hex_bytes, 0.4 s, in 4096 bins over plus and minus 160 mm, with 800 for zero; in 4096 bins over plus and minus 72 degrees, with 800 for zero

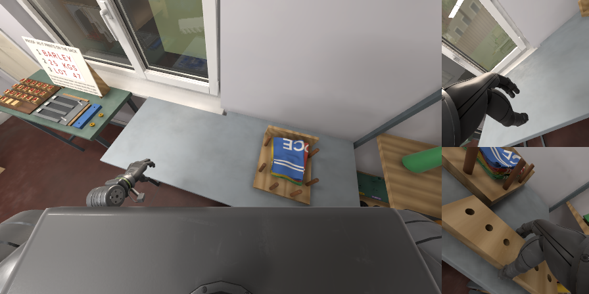R 495 744 6, 1 100 0, 29 -1 96, 66, tips 12 -2 105, 20 76 105, 5 76 105, -8 34 53, -18 33 48. L -300 599 200, 3 98 20, -14 20 -97, 40, tips 12 -13 104, 20 -66 105, 5 -66 105, -8 -34 55, -18 -33 50. Base. Head 0 62. Camera 760, 0 88 47, 100 0 0

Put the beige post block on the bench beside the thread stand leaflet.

7F97FD69D8008008005EB8008008008017E77FE8008008008018007F07FF8017DD8008008008008008007F9800800800800800800800800800800800800800800800800800800800800
